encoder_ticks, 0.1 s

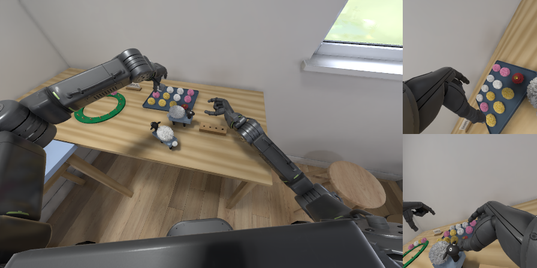R joints 18 33 -30 115 14 -26 95, 563 -70 140, 40 88 -25, 91 -35 23, 27, tips 13 12 104, 13 67 106, 6 37 62, -8 34 55, -18 33 50. L joints 87 36 -82 91 45 -60 30, 671 130 190, 37 20 -91, -85 47 -24, 49, tips 12 3 105, 12 -81 106, 5 -36 62, -8 -34 56, -18 -33 50. Torso joints 635. Base. Camera 128 -6 518, 61 -5 -79, -8 -100 0
2257,2421,1705,3355,2210,1753,3126,27,13,12,104,13,67,106,6,37,62,-8,34,55,-18,33,50,3032,2463,1117,3085,2559,1370,2394,49,12,3,105,12,-81,106,5,-36,62,-8,-34,56,-18,-33,50,635,0,0,2048

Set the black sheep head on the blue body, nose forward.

2280,2544,1737,3416,2301,1741,3164,28,13,12,104,13,67,106,6,37,62,-8,34,55,-17,33,49,3033,2463,1117,3085,2559,1369,2394,49,12,3,105,12,-81,106,5,-36,62,-8,-34,56,-18,-33,49,635,0,0,2048
